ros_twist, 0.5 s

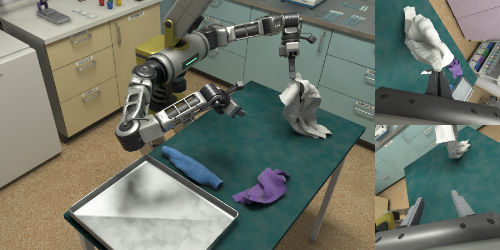R 375 -77 199, 9 76 -64, 93 -29 -21, 61. L 492 143 274, 38 -40 -84, 34 -78 53, 3. Base. Camera 881 -1111 1003, -45 64 -62, 81 58 1

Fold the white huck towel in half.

right_twist: {linear: {x: 0.024, y: 0.025, z: 0.024}, angular: {x: 0.41, y: -0.30, z: 0.18}}
right_gripper: {position: 0.061}
left_twist: {linear: {x: -0.043, y: 0.020, z: 0.112}, angular: {x: 0.02, y: -0.45, z: -0.39}}
left_gripper: {position: 0.003}
cmd_vel: {linear: {x: 0.000, y: 0.000}, angular: {z: 0.000}}
